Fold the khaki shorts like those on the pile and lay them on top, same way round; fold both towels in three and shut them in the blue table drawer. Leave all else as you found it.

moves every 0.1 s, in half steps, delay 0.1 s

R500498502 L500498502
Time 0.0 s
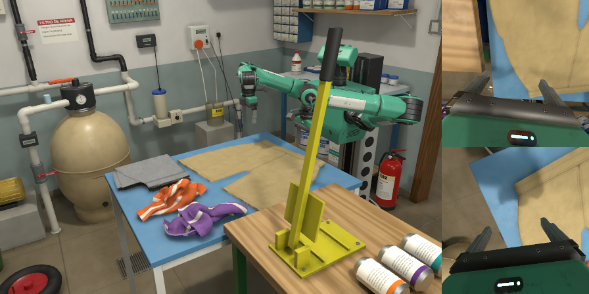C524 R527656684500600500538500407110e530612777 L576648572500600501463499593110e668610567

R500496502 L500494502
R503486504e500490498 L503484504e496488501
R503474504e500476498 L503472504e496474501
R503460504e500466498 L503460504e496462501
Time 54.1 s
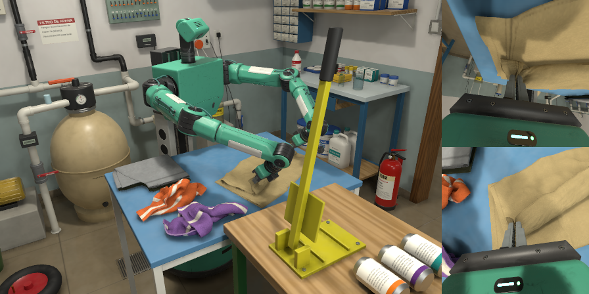C524 R525678564459575551578500562005e464613572 L570679639456571555422500437004e579608696

R502504487497500496500 L527504472495500495500
R502504487495500497500 L525504472495500495500
R501502494 L515502483
hold
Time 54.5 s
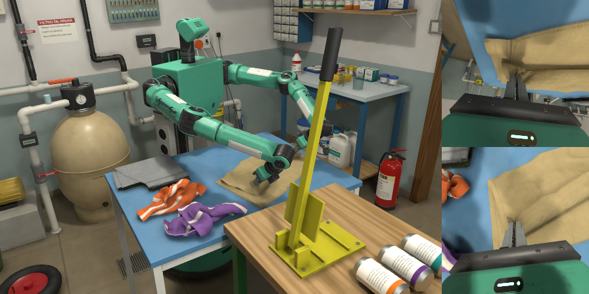C524 R526680561461578549578500563005e465613573 L576680632458574552422500437004e575611689

hold
hold
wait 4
R496498503
hold
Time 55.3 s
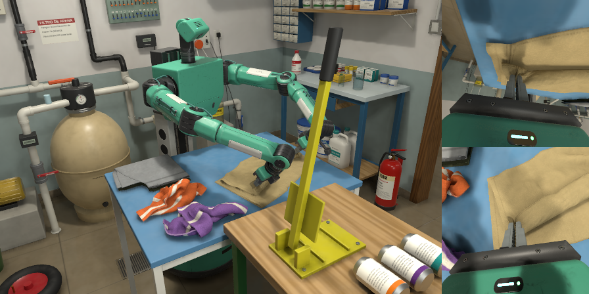C524 R526680561461578549578500563005e465613573 L576680632458574552422500437004e575611689

hold
L498498502
hold
R498496502500500500510 L498498502500500500510
R496498501500500500503 L499498504500500500504
R496498501 L501500506498500500505
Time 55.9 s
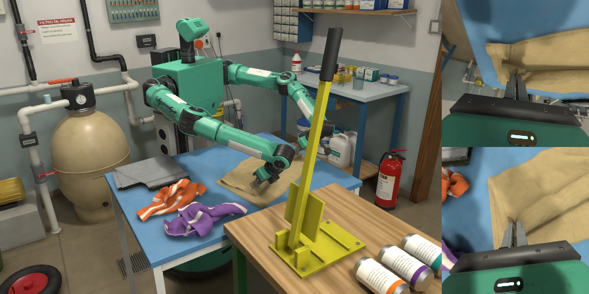C524 R526680561461578549578500563015e465613573 L576680632458574552422500437012e575611689

R494498499500500500512 L506500507
R491498498500500500523 L507498507500500500516
R491498496 L508498509
R491498494500500500511 L506500509500500500511
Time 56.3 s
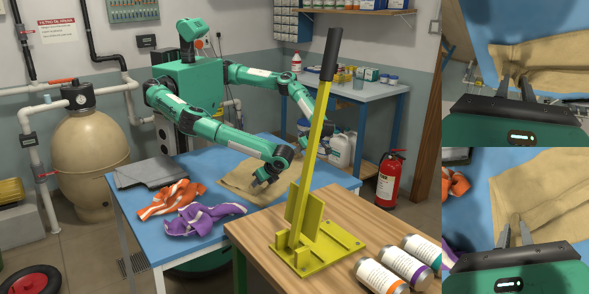C524 R525680560461578549578500563028e464613572 L578680632458574552422500437028e575611690

R491498494 L508500509
R489500496500500500511 L508498509500500500511
R489500496 L508498509
R491498496500500500505 L508498509500500500505
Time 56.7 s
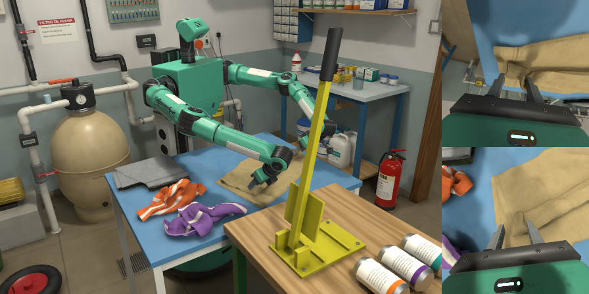C524 R524680559461578549578500563050e463614572 L579680633458574552422500437050e576611691

R493498497 L506500507
R494498499 L504500507
hold
hold
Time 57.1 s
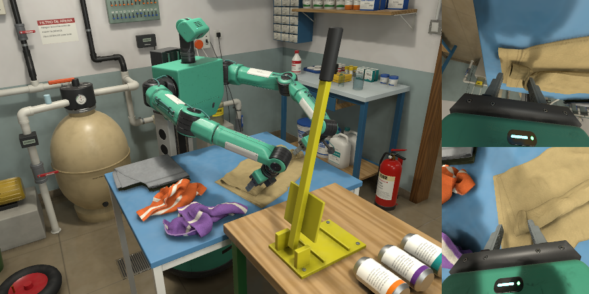C524 R523680557461578549578500563055e462614571 L581681634458574552422500437055e576612691

hold
hold
R499484504495498497504 L498482500495500495504e501478504
R499468506490494492511 L498466500488498490511
R499458515485492489500 L498456498480498484500
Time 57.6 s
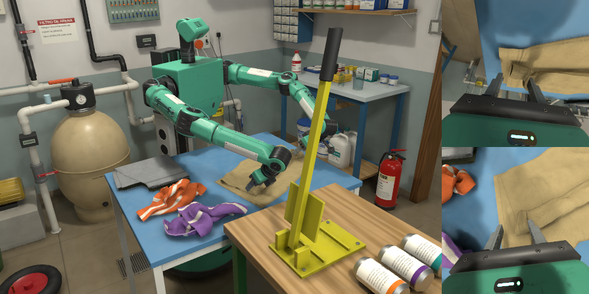C524 R523679557461578548578500563058e461612571 L581680634459575551422500437059e577609692

R501460524483490485505 L494458499478496482506
R502470530482490483500 L491470496476496480500
R501486533482488481503 L487486495478496480500
R502498538482488481500 L476498495478496482500
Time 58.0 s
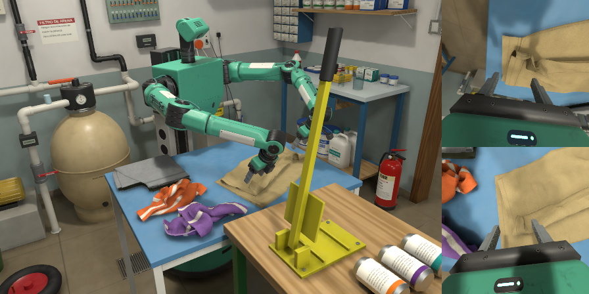C524 R523672561467587536573500568071e452603566 L580672633468587538424500435072e583598702

R503502546481488479500 L463502491478498482505e509472525
R504504558481486477500 L447506490478498482500e504468518
R502506569481486477505 L434506489478498482500
R501512575483488479500e487488497 L428510488478498482500
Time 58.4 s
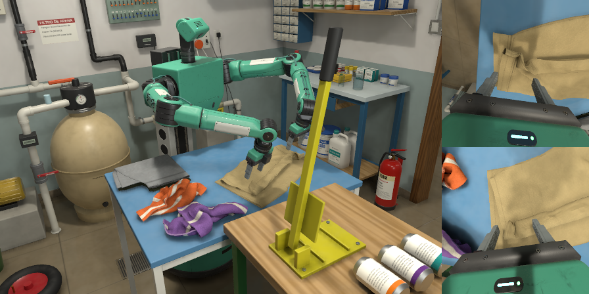C524 R524672571478596520566499575074e443599563 L572673631480595523425500434077e585590708

R503514577484488481500e494488499 L426514489480498484503
R503512563487490484500e502492502 L439512490485498487500
R501510545492494489500 L456510495488498490500
R500504522497498495500 L479504498
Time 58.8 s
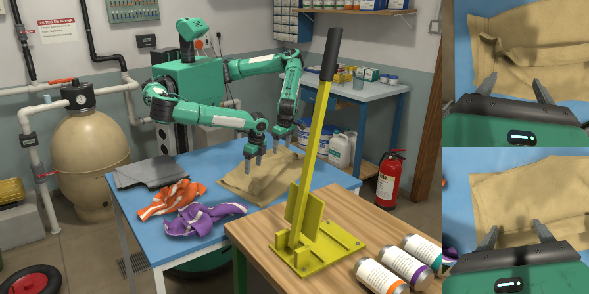C524 R524676587492599506558500581079e441596562 L557676629493599508426500432080e584585708

L494500499
R500498502500500500500
hold
R498500502 L498500502
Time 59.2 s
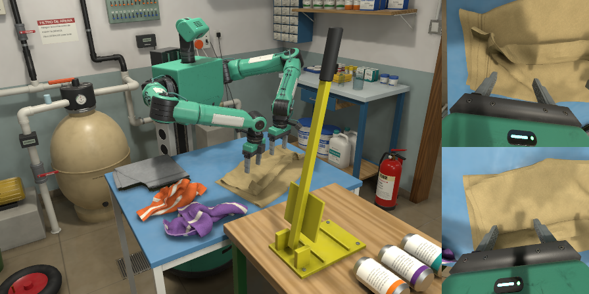C524 R524676589493600505558500581079e441596562 L555676628494600506427500432080e584585707

R496506501 L496506503
R494516499 L496516501
R491528498 L496528499500498500500
R493536495 L496536499
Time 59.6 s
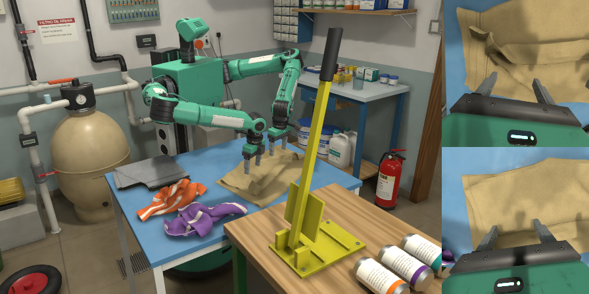C524 R524678589493600505558500581079e440597562 L555678628494600506427500432080e584586707

R496538493 L496538501500496500500
R502534489 L500534500500494500500
R513520485498500498500 L511520492498494498500e495512487
R524506479 L521506483498494498500
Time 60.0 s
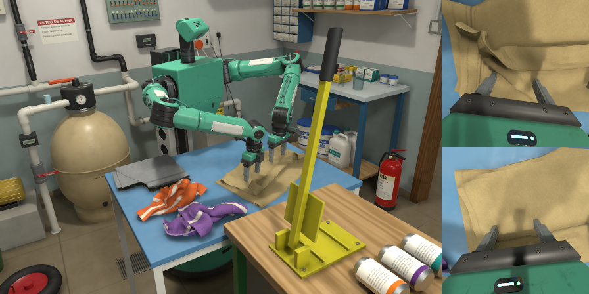C524 R523686587493600505558500581079e441601562 L554686628494600506429500430080e584591705

R530498476498500498500 L528498478498496498500
R532498477 L530498476498496498500
R532498477500500498500 L530498476
R532498475 L528500476500496498500
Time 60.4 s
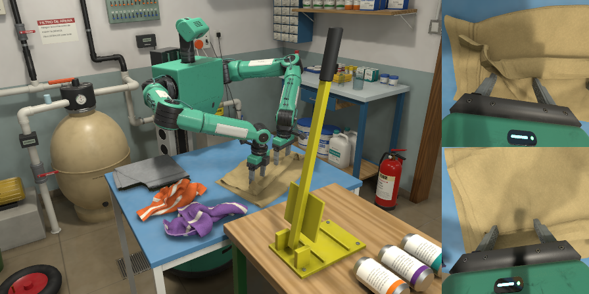C524 R530687581494600504558500581079e446603564 L561687622495600504432500427080e583593702

R532498475498500498500 L528500476
R530498476497500496500 L530498476498498498500
R530498476 L530498478498496498500e491508484
R530496476 L528498478497496496500
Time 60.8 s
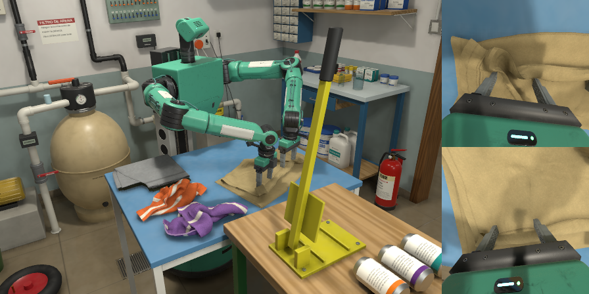C524 R536687576495600504558500582079e450604565 L566687617495600504433500426080e582595700

R532498475498502498500 L528496476
R532498475497502496500e533506514 L530498478498498498500
R532498475497502496500e531506514 L530498478498498498500
R532496475497502496500e529506514 L530498476497498496500
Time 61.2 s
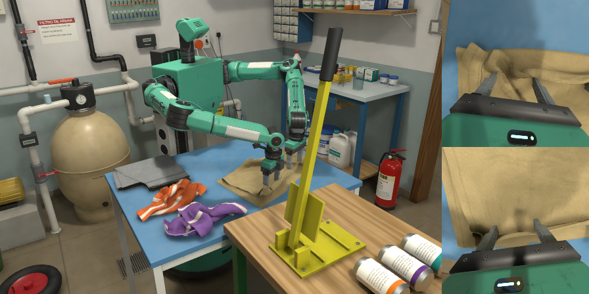C524 R543687570496600503559500581079e455605567 L572687612496600503435500424080e580597697

R530498476 L528498476497498496500
R530496476497502496500 L528496476497498496500
R530498476 L528498478497498496500
R530496478497502496500 L528498478
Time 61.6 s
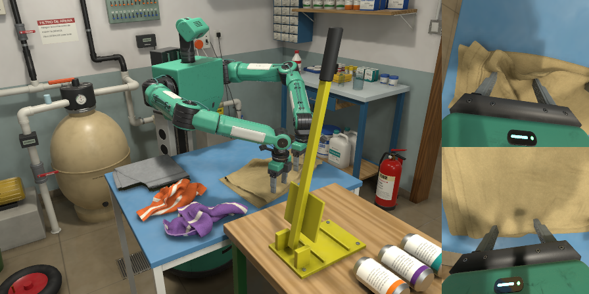C524 R551687564499600501560500580079e462607571 L580687605499600501436500423080e577600693

R523498483 L523498483
R516498489 L514498489500498498500
R507498494 L505498495
L502496500498500498500
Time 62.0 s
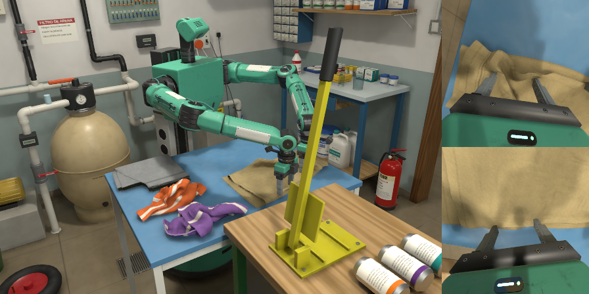C524 R555687560500600501561500580079e465608573 L584687602499600501437500423080e576602690

hold
hold
hold
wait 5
R496478501498502500500 L498478502500502500500
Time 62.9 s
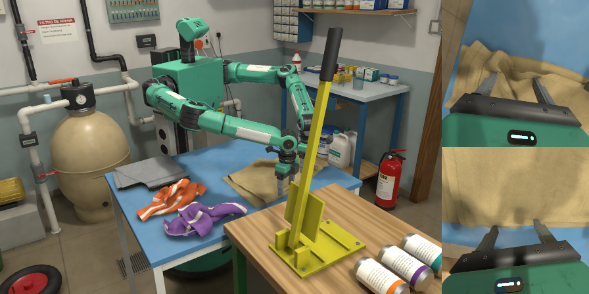C524 R556687560500600501560500580079e465608573 L584687601500600500437500423080e576602691

R494456501498504500500 L498454502500504500500e498480500
R492432502500506500500 L498430502500506500500e496462501
R486416503500506500500 L499420504500506500500
R464418505500506500500 L498424511500508500500
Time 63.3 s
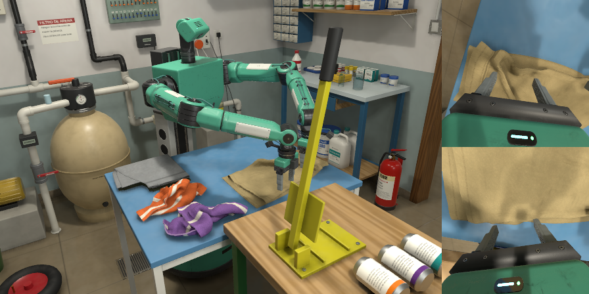C524 R555677560500600500563500578079e462601571 L584676601500600500434500425080e576594692

R442434508500506500500 L496440519500508500500
R426446507500506500500 L497450523500508500500
R420454508500506500500 L495458524500508500500
R416458509e422470477 L495462526500506500500
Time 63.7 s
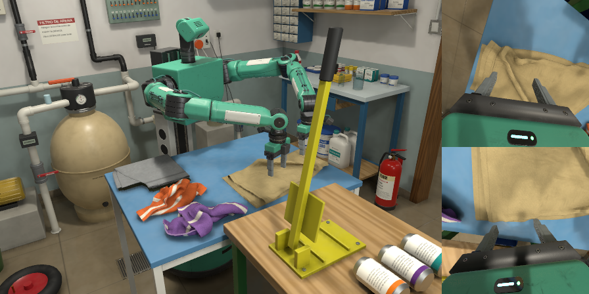C524 R542663561500600499566500575079e447593565 L584664605500600500430500429080e579587698

R416460509502504500500 L495464526500504500500
R416460509 L497466527500504500500
R416462509500502502500 L497466527500504500500e506480517
R416462509500502502500 L497466525500504500500e504478518
